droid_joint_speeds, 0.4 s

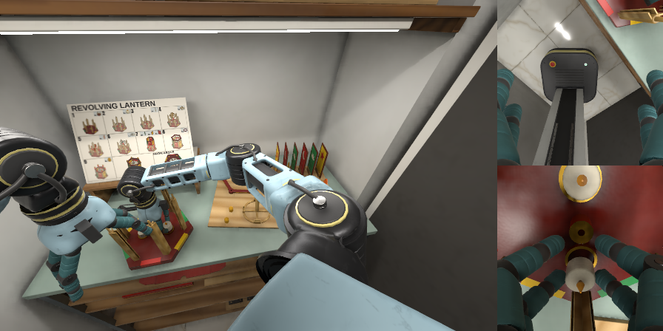R joints 70 40 -82 79 -105 83 -92, 541 -226 864, 1 -2 -100, 66 -75 2, 26, tips 19 -21 131, 19 21 131, -19 21 131, -19 -21 131. L joints 100 2 -82 84 -81 99 -6, 404 -80 1084, 0 0 -100, 0 -100 0, 112, tips 19 66 131, 19 -66 131, -19 -66 131, -19 66 131. Torso joints 717. Base. Head -60 39. Camera 98 -76 1428, 39 -67 -63, -86 -50 0

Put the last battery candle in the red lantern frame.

[-0.02, -0.04, -0.01, -0.07, -0.01, -0.04, -0.03, 0.77, 0.000, 0.000, 0.000, 0.000, 0.000, 0.000, 0.000, 0.000, 0.000, 0.000, 0.000, 0.000, 0.00, 0.00, 0.00, 0.00, 0.00, 0.00, 0.00, 0.00, 0.000, 0.000, 0.000, 0.000, 0.000, 0.000, 0.000, 0.000, 0.000, 0.000, 0.000, 0.000, 0.000, 0.000, 0.000, 0.000, 0.00, 0.00]
